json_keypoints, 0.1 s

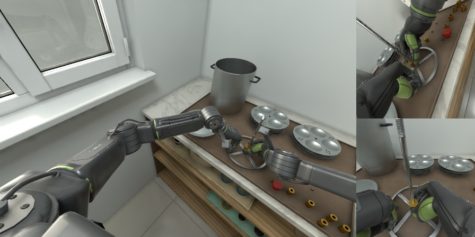R 576 -94 906, 29 54 -79, 86 -51 -4, 20, tips 13 31 123, 24 65 125, 5 65 126, -9 40 58, -21 40 53. L 547 -14 889, 1 0 -100, -56 83 -1, 0, tips 13 -44 122, 24 -46 122, 6 -53 124, -10 -43 56, -22 -42 51. Base. Camera 100 32 1438, 67 29 -68, 40 -92 0
{"right": {"points": [541.3, -159.1, 1000.5, 558.6, -83.9, 906.5, 592.6, -104.2, 904.9], "thumb": [13.3, 30.5, 123.5], "index": [24.3, 65.3, 125.3], "middle": [4.7, 65.1, 125.7], "ring": [-9.4, 40.1, 58.4], "little": [-21.2, 39.9, 53.4]}, "left": {"points": [546.1, -13.6, 1009.4, 541.7, -5.8, 889.3, 553.0, -22.3, 889.5], "thumb": [13.1, -44.3, 122.0], "index": [23.6, -45.8, 122.2], "middle": [5.5, -52.6, 124.5], "ring": [-10.1, -43.3, 55.8], "little": [-22.1, -41.8, 50.6]}, "base": [0.0, 0.0, 0.000]}

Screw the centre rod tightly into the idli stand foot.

{"right": {"points": [537.9, -157.6, 999.3, 565.6, -87.8, 904.9, 586.0, -101.8, 903.8], "thumb": [20.0, 65.4, 107.6], "index": [21.2, 46.1, 118.1], "middle": [4.7, 45.0, 115.5], "ring": [-9.5, 41.0, 56.8], "little": [-20.8, 40.2, 52.4]}, "left": {"points": [546.2, -13.1, 1005.6, 541.6, -4.6, 885.5, 552.9, -21.1, 885.6], "thumb": [20.1, -73.2, 105.0], "index": [19.9, -37.1, 117.1], "middle": [4.3, -36.9, 114.7], "ring": [-10.3, -43.5, 55.7], "little": [-21.7, -41.8, 50.5]}, "base": [-0.2, -0.1, 0.000]}
